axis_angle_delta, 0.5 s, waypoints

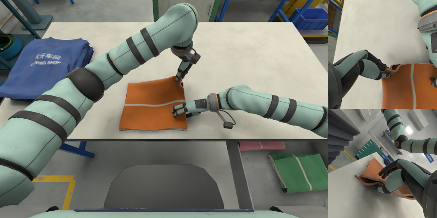R 370 -62 824, -1 50 -86, -1 86 50, 27, tips 12 19 104, 18 59 105, 4 59 105. L 495 -59 895, -31 31 -90, -64 63 44, 1, tips 14 -27 106, 20 -41 105, 7 -41 107. Base. Head 0 53. Camera 158 -1 1298, 45 0 -89, 0 -100 0

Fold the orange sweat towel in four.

right position: -1.4 0.0 0.0; rotation: 0.07 0.02 -1.00 0.8; gripper: 2.8; thumb: 0.0 0.0 0.0; index: 0.0 0.0 0.0; middle: 0.0 0.0 0.0
left position: 0.0 -0.1 0.1; gripper: 0.0; thumb: 0.0 -2.5 -0.9; index: -0.4 1.0 -0.5; middle: -0.3 0.8 -0.5
base: 0.1 0.0 0.0
